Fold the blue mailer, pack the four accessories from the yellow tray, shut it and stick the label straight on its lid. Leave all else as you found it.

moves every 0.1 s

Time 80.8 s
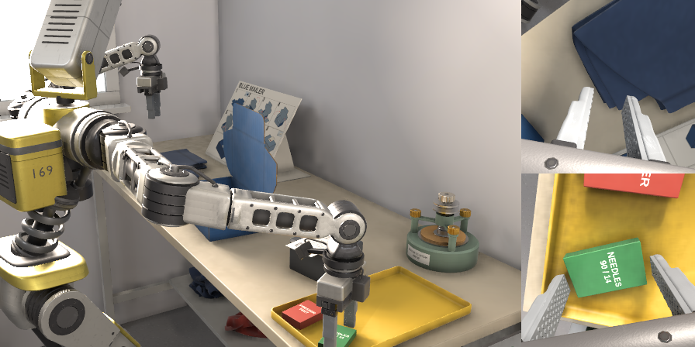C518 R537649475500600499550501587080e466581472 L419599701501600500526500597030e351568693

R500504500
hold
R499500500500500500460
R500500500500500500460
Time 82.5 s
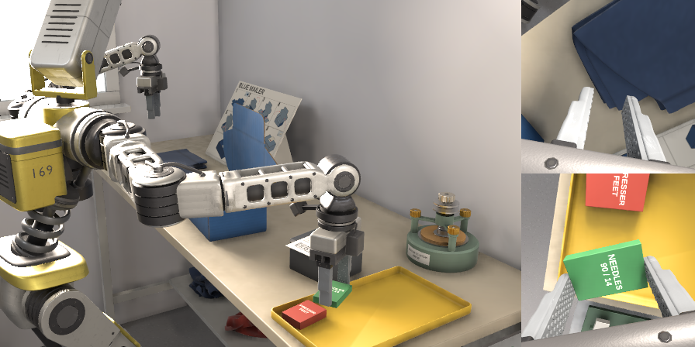C518 R533628482501600499552500585068e462580471 L419598701501600500525500597030e351568693

R478487546500506501500
R476496551500507501500
R476498552501507500500e497501499
R475499551501507500500e501505501
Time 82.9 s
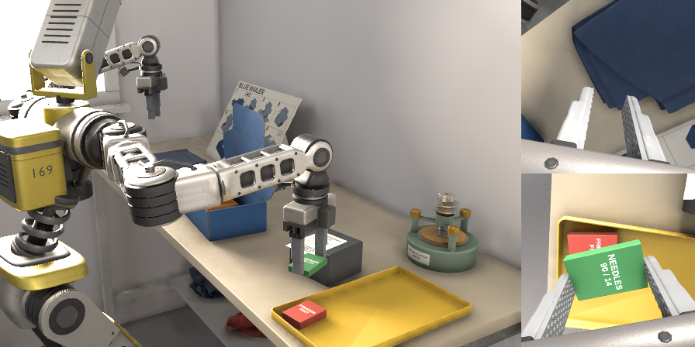C518 R525626500501600499559500581068e460580470 L419599701501600500525500597030e351568693

R475500551501506501500
R476500552501506501500
R475500553501507501500
R475499552500507500500
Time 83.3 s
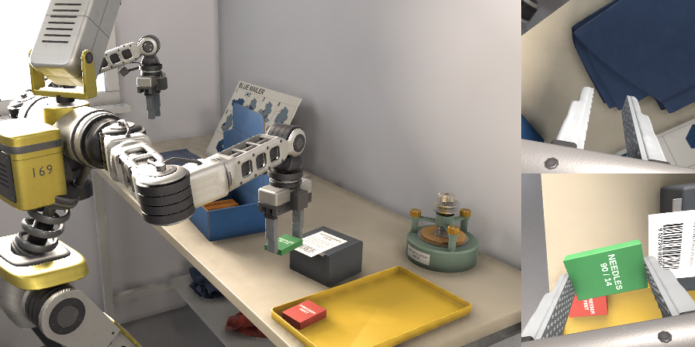C518 R513626525500600499568500574068e464580472 L419599701501600500526500597030e351568693

R476499552500506500500
R476500552501506501500e529500517
R476500551501507501500e533500521
R476499551501507500500e535499526
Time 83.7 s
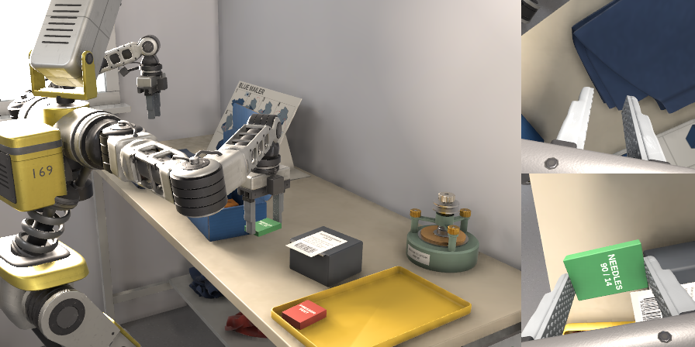C518 R504626545500600499574500568068e476579479 L419599701501600500525500597030e351568693

R476499551500507500500
R476499551500507500500
R477500551501507500500
R479501552501507500500
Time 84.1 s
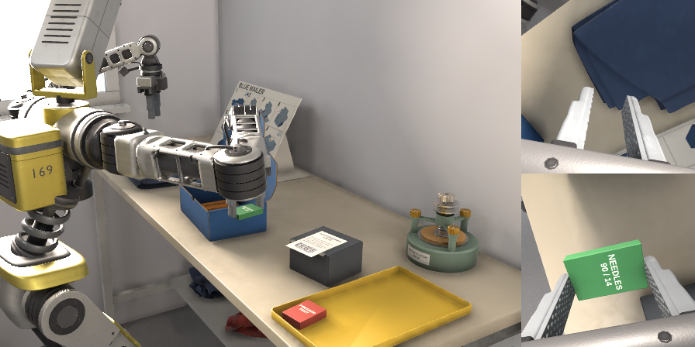C518 R492625570501600499581500559068e493578496 L419599701501600500526500597030e351568693

R481501553501508500500e531496555
R483502554501509500500e526495558
R485503554501510500500e520497561
R486504554500510500500e515498560
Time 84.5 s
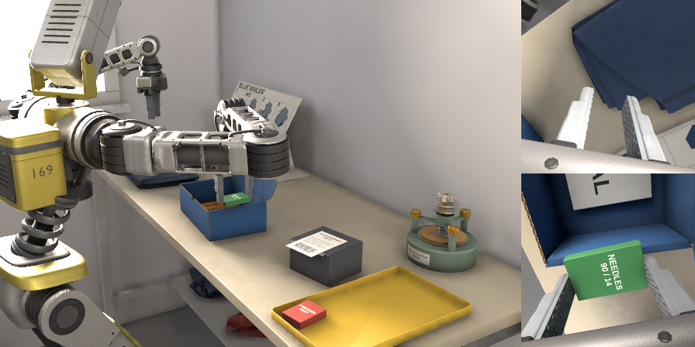C518 R485627593500600499588500547068e505577521 L419599701501600500525500597030e351568693

R487503551500509500500
R492502531501505500500
R497501510501502500500
hold
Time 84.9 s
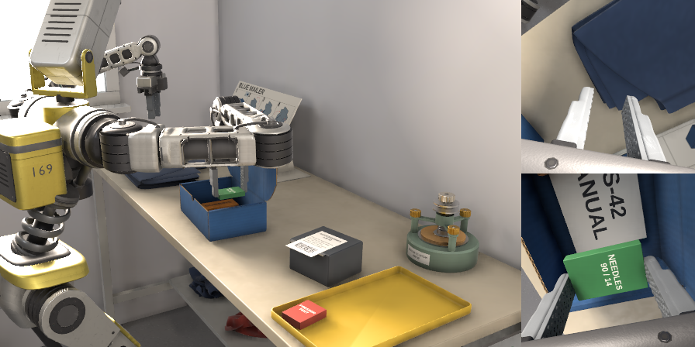C518 R482627604501600500591500541068e507577537 L419599701501600500526500597030e351567693

hold
hold
hold
R501500500
hold
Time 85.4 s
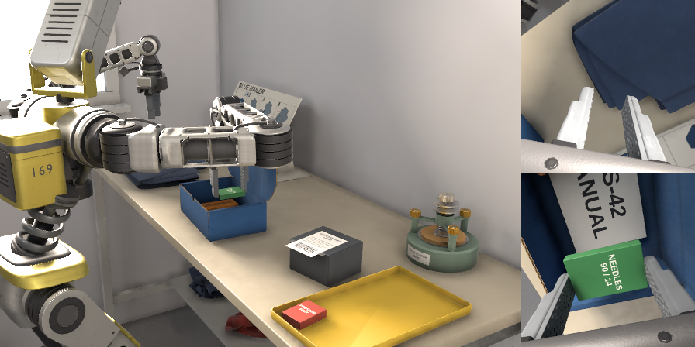C518 R482627604500600500591500541068e507577537 L419599701501600500526500597030e351567693

R501500500
hold
hold
R501518500
R501535501501499501500
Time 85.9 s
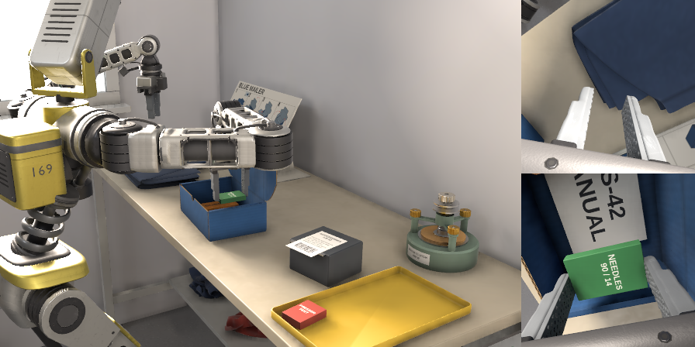C518 R483632604500600499591500541068e507578536 L419599701501600500526500597030e351567693

R501542500
R501539500
R500530500
R499520500
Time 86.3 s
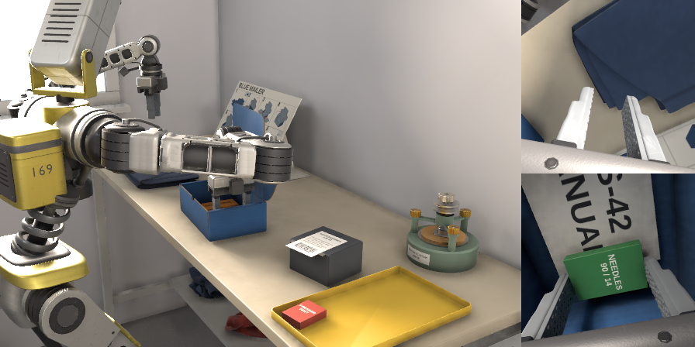C518 R483647604500600500591500542068e507585536 L419599701501600500526500597030e351567693

R500509500
R500502500500500500510
R500503500500500500508
hold
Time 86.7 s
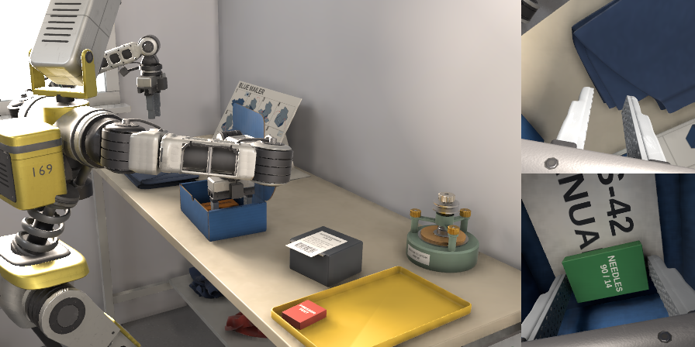C518 R483649604500600500591500542076e507587536 L419599701501600500526500597030e351567693

hold
R500499500
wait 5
R499500501
hold
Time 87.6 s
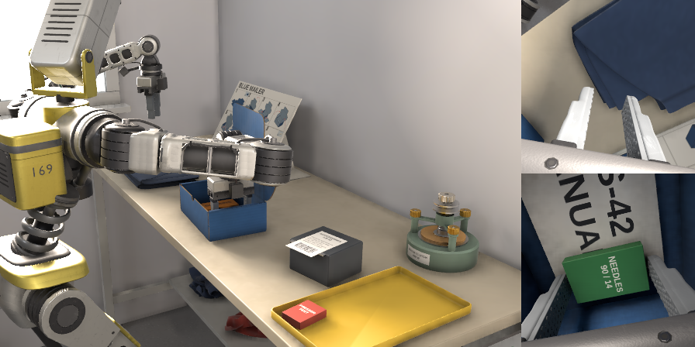C518 R483649604500600500591500542076e507587536 L419599701501600500526500597030e351567693

hold
hold
R500477500
R501454498500501500484e501477499
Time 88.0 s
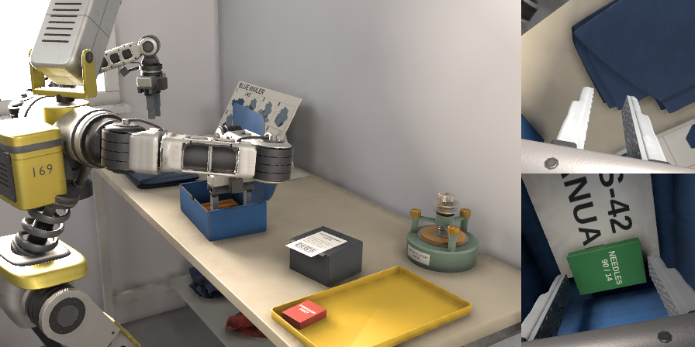C518 R483642604500600500591500542076e507585536 L419599701501600500526500597030e351567693

R503448491500504500500
R505457480499508500500
R509474465499515500500
R513491453500520500500
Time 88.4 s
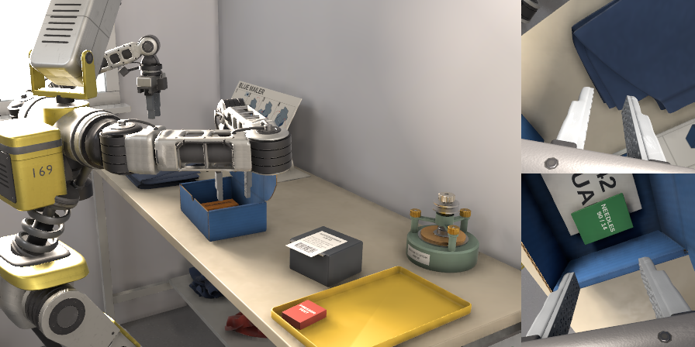C518 R486627593500600500597500526060e506577527 L419599701501600500526500597030e351568693

R514499447500522500500
R515500447500522500500
R516500448499520500500
R516500448499518500500
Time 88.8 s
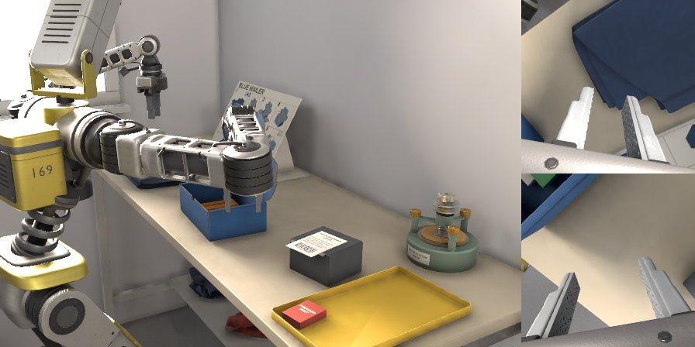C518 R493627570500600500600500495060e497578501 L419599701501600500526500597030e351568693

R517501448499517500500
R517501448500516500500
R518501448500515500500
R518501448499515500500e460504467
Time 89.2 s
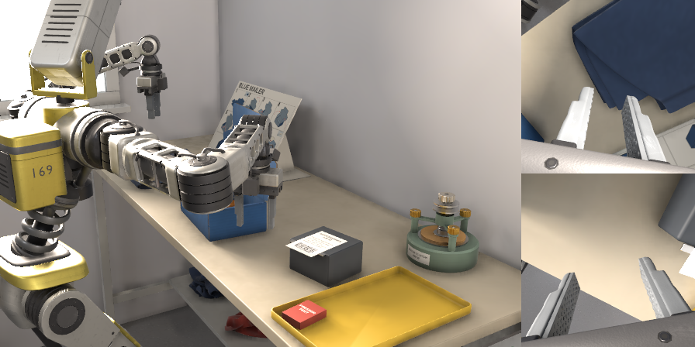C518 R500627547500600501596500471060e479579481 L419599701501600500526500597030e351568693

R518502449499515500500e462505474
R518502449499515500500e463504479 Le500501500
R518501448500515500500e466502484
R518501448500515500500e470502487
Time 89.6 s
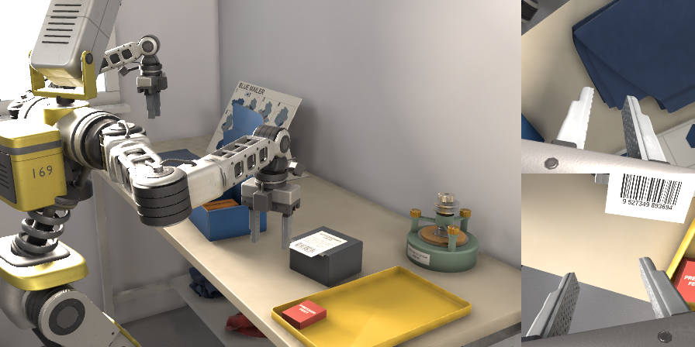C518 R508628525499600501587501450060e463580471 L419598701501600500526500597030e351568693

R518502449499515500500e475501490
R518502449499516500500e480501493
R518503448499516500500e484501495
R517506450500514500500
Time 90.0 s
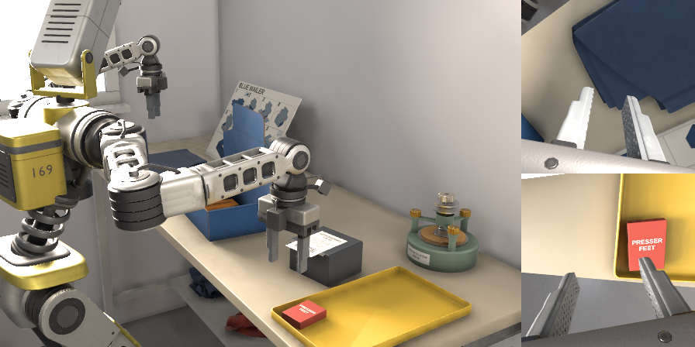C518 R514629505499600500575501434060e454581468 L419599701501600500526500597030e351568693

R515519458500512499500
R511529469499509499500
R506522483499505500500
hold
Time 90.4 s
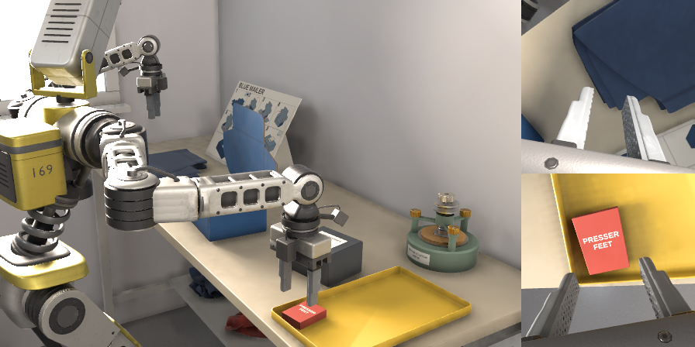C518 R519638491499600501565501424060e452581467 L419599701501600500526500597030e351568693

hold
hold
R501516502499499499500e501504500 Le500501500
R502531502e503505501
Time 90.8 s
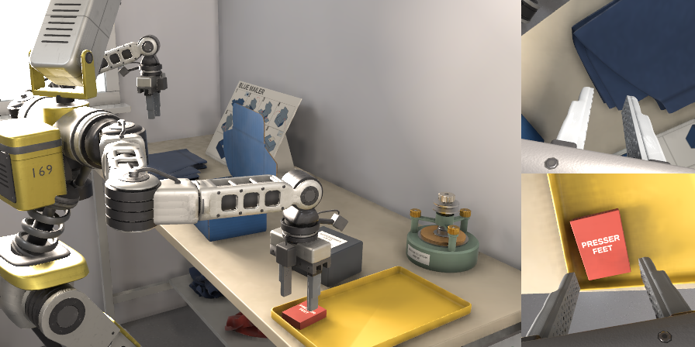C518 R519642492500600500565500424060e452581467 L419599701501600500525500597030e351568693

R502531502e503505501
R501522501
R500512501
hold
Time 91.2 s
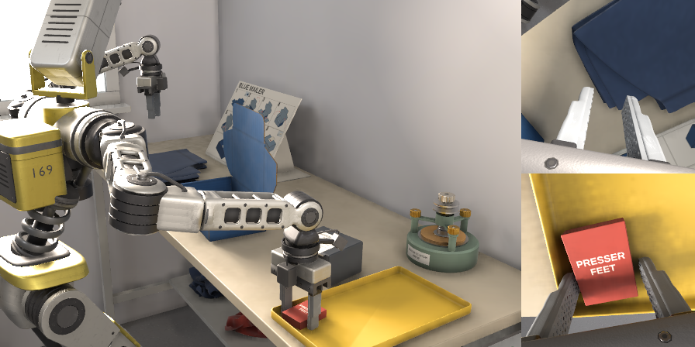C518 R520651492500600499566500424060e453583468 L419599701501600500526500597030e351568693

hold
R500500500500500500460
R500500500500500500460
R500500500500500500460
R500500500500500500490
R500500500500500500490
R500500500500500500490
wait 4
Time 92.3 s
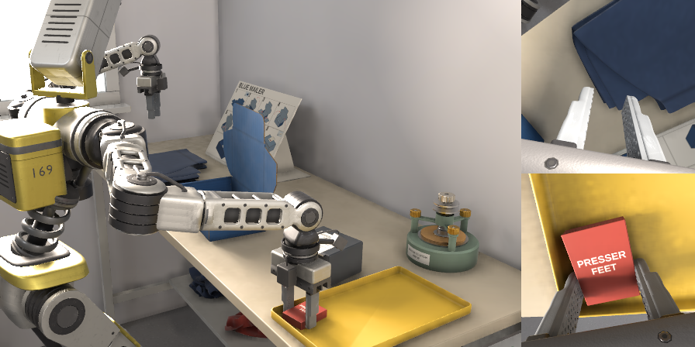C518 R520651492500600500565500424049e453582468 L419599701501600500525500597030e351568693

R500476500
R499453502500498500500
R495448512500492500500e497498499
R491456523500484500500
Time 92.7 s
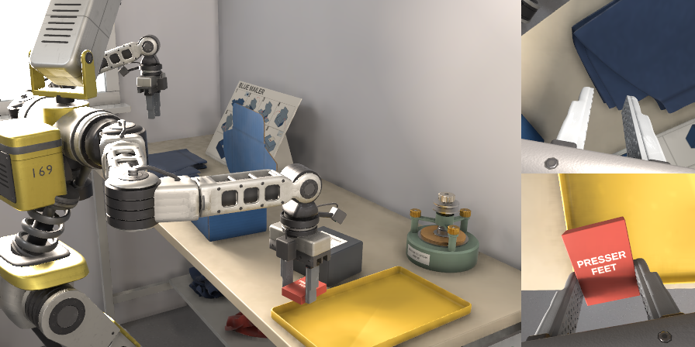C518 R519635494501600500569499428049e452581467 L419599701501600500525500597030e351568693

R487471536500475501500
R484486545500468501500
R483495549500466501500e514500504
R482498549500466500500e517501506
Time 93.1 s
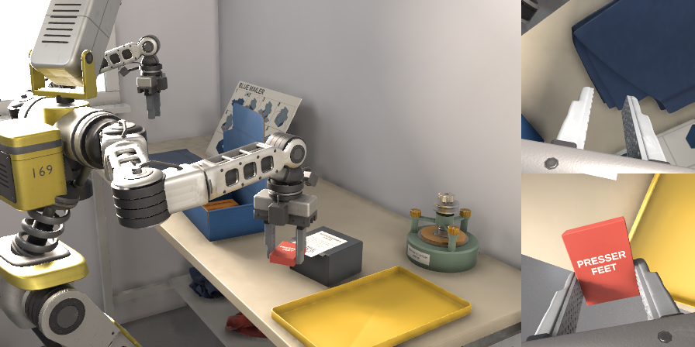C518 R513627512500600499593499464049e456580468 L419599701501600500525500597030e351568693

R482498550500465500500e522500508
R482499550500465501500e526499510
R483499549501466501500e529500514
R483499549501466501500e533499517
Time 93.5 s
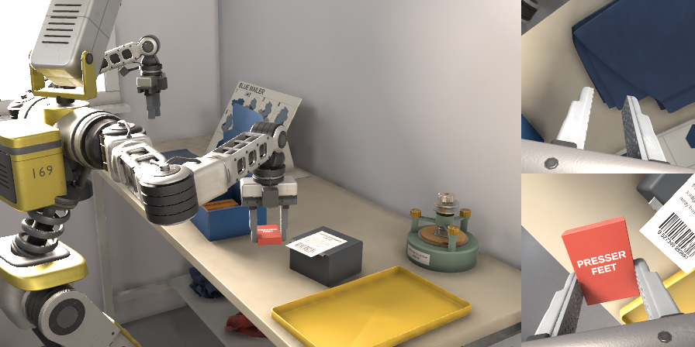C518 R505627533500600499599500515049e467580473 L419598701501600500526500597030e351568693

R482499549500466500500e536498522
R482499549500466500500
R483498549501466500500
R483499550501466501500
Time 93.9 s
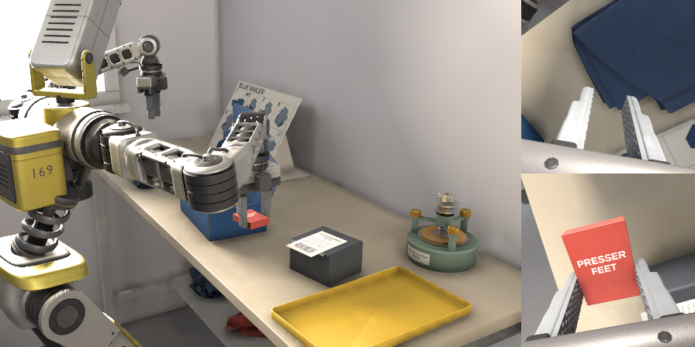C518 R498626555501600499578500562049e483579485 L419599701501600500525500597030e351568693

R483499551500466501500
R483500552500466500500
R484500553500467500500
R485501554501468500500e527496557
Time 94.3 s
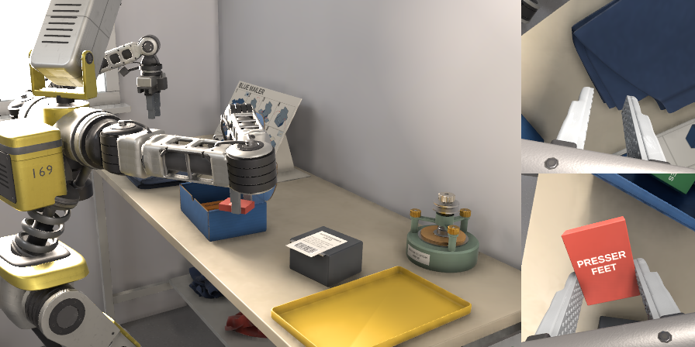C518 R490626577501600499538501593049e500578507 L419599701501600500526500597030e351568693

R486502554501469500500e521496558
R486502554500470500500e516497559
R486502554500471500500e510500561
R487502555501472500500e504498559
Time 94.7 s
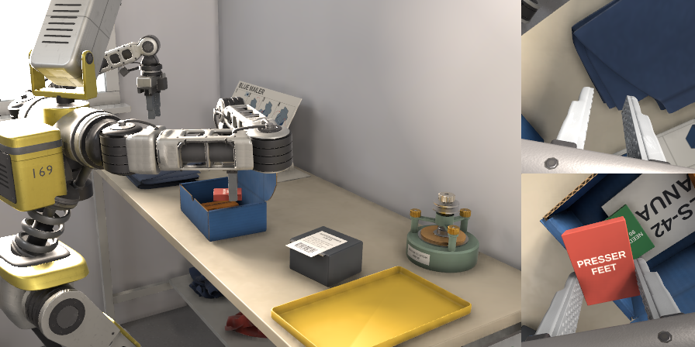C518 R484627601501600499493501600049e507577533 L419599701501600500525500597030e351568693

R487502554501472501500
R488502550500473500500
R492501531500483500500
R497501511501494500500
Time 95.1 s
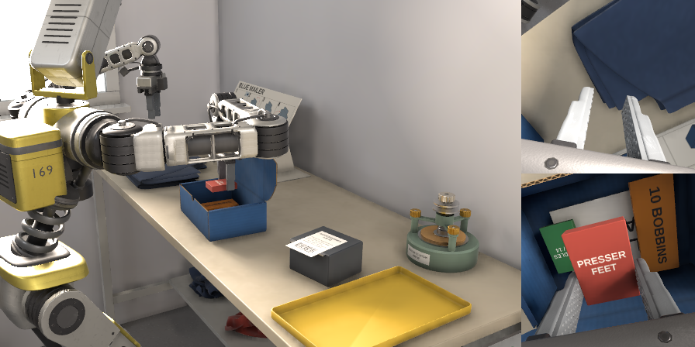C518 R479628621500600499458501591049e506577554 L419599701501600500525500597030e351568693

hold
hold
hold
hold
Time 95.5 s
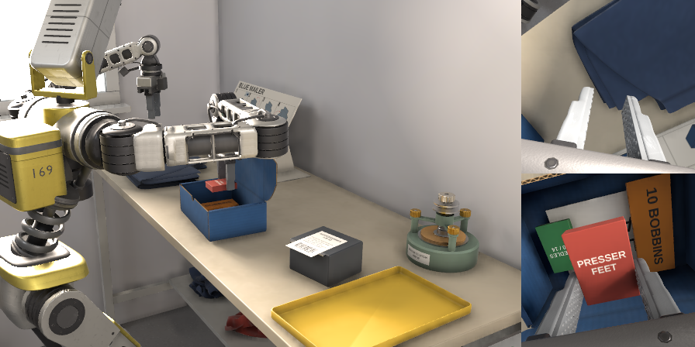C518 R479628621500600500457500591049e506577554 L419599701501600500526500597030e351568693

R500517500
R499535500
R499542500
R500538500
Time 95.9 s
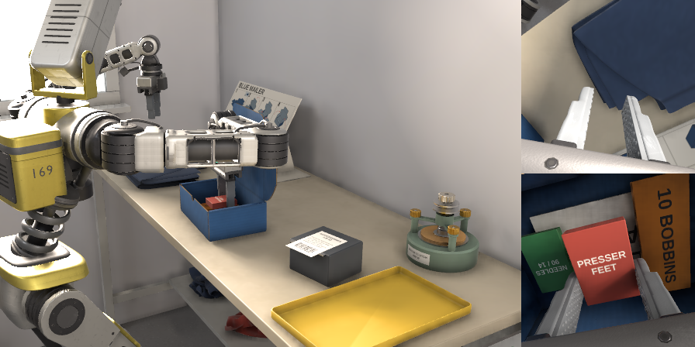C518 R479642621500600500458500591049e506583554 L419599701501600500526500597030e351568693

R500529500
R500519500
R500509500
R500503500500501500510
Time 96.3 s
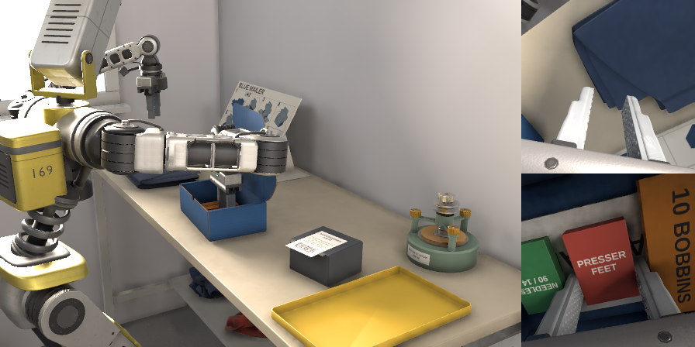C518 R479649621500600500458500591049e505587554 L419598701501600500526500597030e351568693

R500501500500501500506
R500500500500500500500
hold
hold
R500500500
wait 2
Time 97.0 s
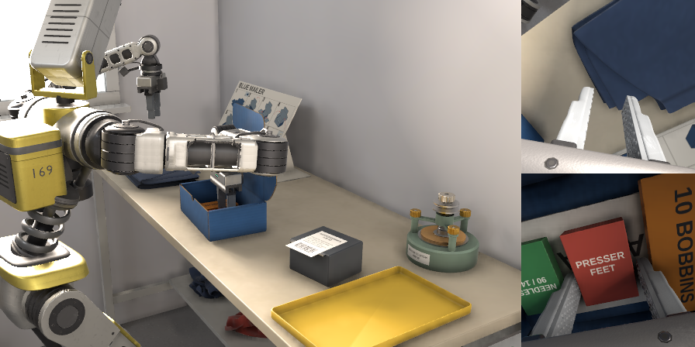C518 R479649621500600500458500591055e505587554 L419599701501600500526500597030e351568693

R498482499
R496463499
R496455498
R496456498
